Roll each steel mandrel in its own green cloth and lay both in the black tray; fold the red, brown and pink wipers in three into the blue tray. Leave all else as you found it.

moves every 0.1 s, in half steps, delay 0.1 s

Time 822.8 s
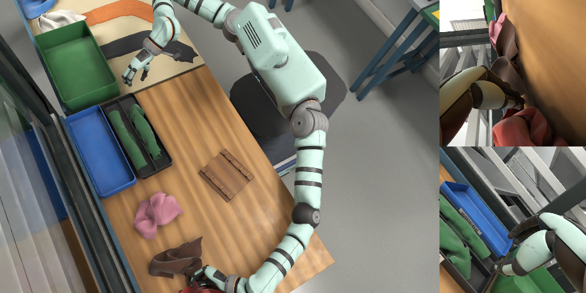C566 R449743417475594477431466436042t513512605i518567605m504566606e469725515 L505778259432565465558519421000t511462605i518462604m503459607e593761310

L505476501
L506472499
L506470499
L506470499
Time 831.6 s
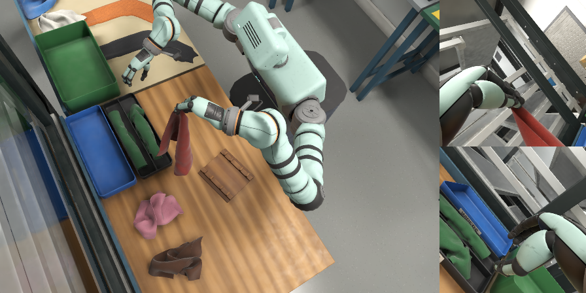C566 R448743417475594477431466436042t513512605i518567605m504566606e469725515 L492670350433568528570571495000t511460604i518461605m503458607e578714314

hold
hold
hold
hold
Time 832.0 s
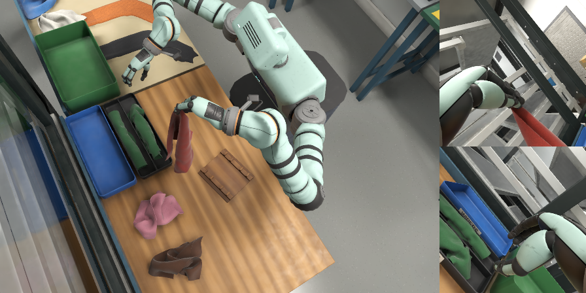C566 R448743417475594477431466436042t513512605i518567605m504566606e469725515 L492670350433568528570571495000t511460604i518461605m503458607e578714314

hold
hold
hold
hold
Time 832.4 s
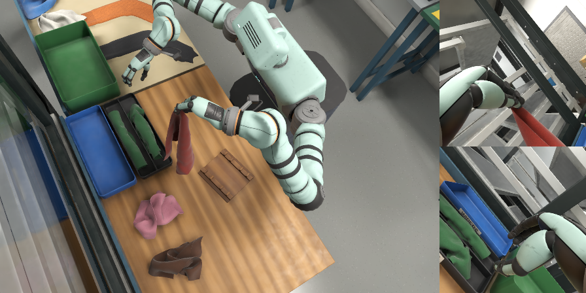C566 R448743417475594477431466436042t513512605i518567605m504566606e469725515 L492670350433568528570571495000t511460604i518461605m503458607e578714314

hold
hold
hold
hold
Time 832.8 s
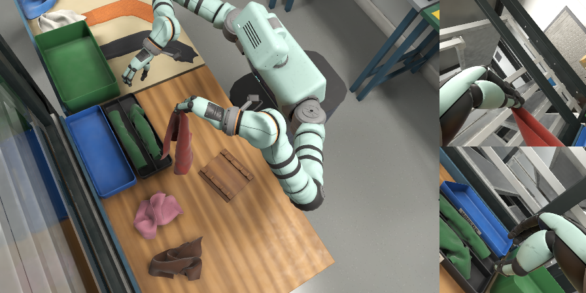C566 R448743417475594477431466436042t513512605i518567605m504566606e469725515 L492670350433568528570571495000t511460604i518461605m503458607e578714314

hold
hold
hold
hold
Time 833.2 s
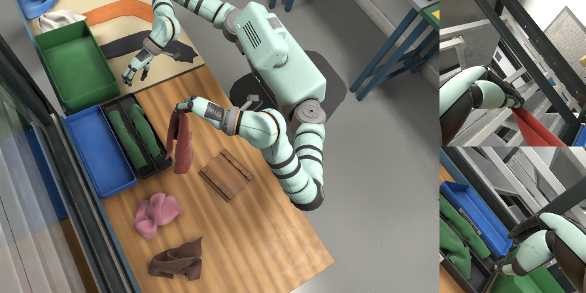C566 R448743417475594477431466436042t513512605i518567605m504566606e469725515 L492670350433568528570571495000t511460604i518461605m503458607e578714314

hold
hold
hold
hold
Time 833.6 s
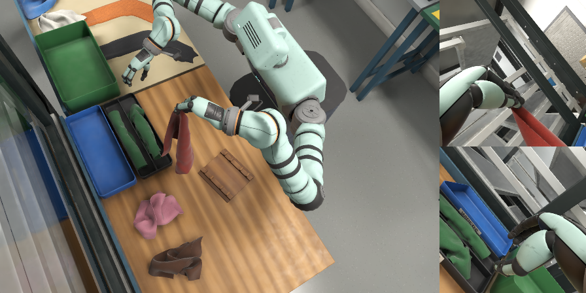C566 R448743417475594477431466436042t513512605i518567605m504566606e469725515 L492670350433568528570571495000t511460604i518461605m503458607e578714314

hold
hold
hold
hold
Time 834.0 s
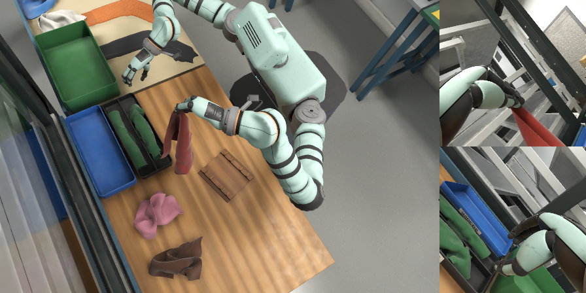C566 R448743417475594477431466436042t513512605i518567605m504566606e469725515 L492670350433568528570571495000t511460604i518461605m503458607e578714314

hold
hold
hold
hold
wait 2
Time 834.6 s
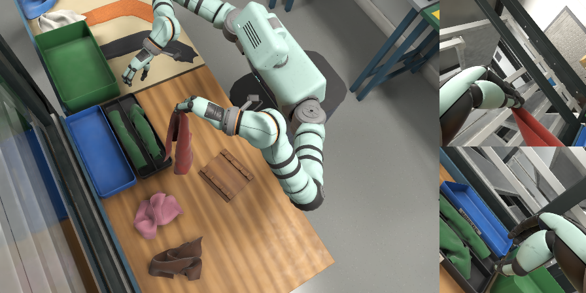C566 R448743417475594477431466436042t513512605i518567605m504566606e469725515 L492670350433568528570571495000t511460604i518461605m503458607e578714314

hold
hold
hold
hold
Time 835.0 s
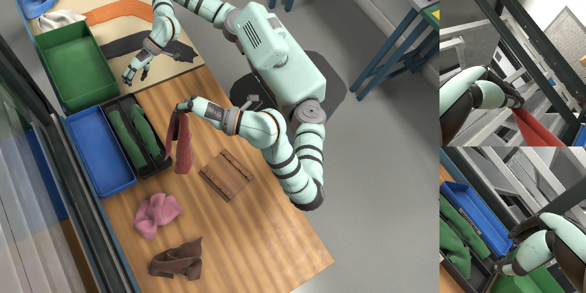C566 R448743417475594477431466436042t513512605i518567605m504566606e469725515 L492670350433568528570571495000t511460604i518461605m503458607e578714314

hold
hold
R503496498497498499500i500499500 L503498501500502500500
R504496495494494494500 L504498502500504500500
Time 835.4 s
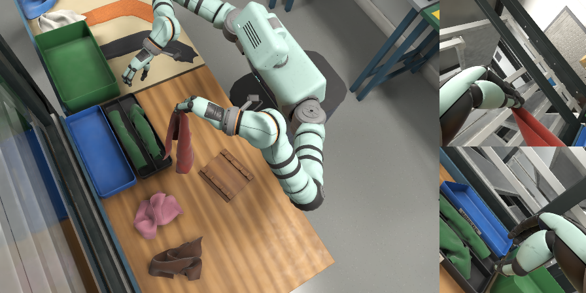C566 R448743417475594477431466436042t513512605i518567605m504566606e469725515 L492670350433568528570571495000t511460604i518461605m503458607e578714314

R506496490494490490500 L505500504500506500500
R505496485492488486500 L508500505500508500500
R508496482490486483500 L509500507500510500500
R509494480489484481500 L509500507500510500500
